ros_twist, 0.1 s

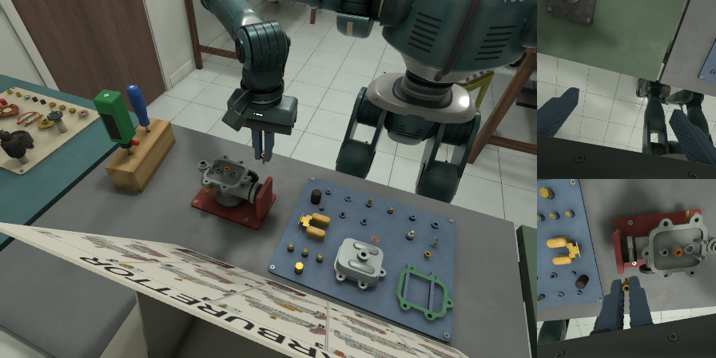R 443 -290 150, 0 0 -100, 10 -100 0, 8. L 331 366 308, 0 0 -100, 0 -100 0, 110. Base. Camera 861 -113 563, -63 -25 -73, -37 93 0

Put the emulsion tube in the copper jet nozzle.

right_twist: {linear: {x: 0.045, y: -0.190, z: -0.001}, angular: {x: -0.01, y: -0.04, z: -0.22}}
right_gripper: {position: 0.000}
left_twist: {linear: {x: 0.000, y: 0.000, z: 0.000}, angular: {x: 0.00, y: 0.00, z: 0.00}}
left_gripper: {position: 0.110}
cmd_vel: {linear: {x: 0.000, y: 0.000}, angular: {z: 0.00}}
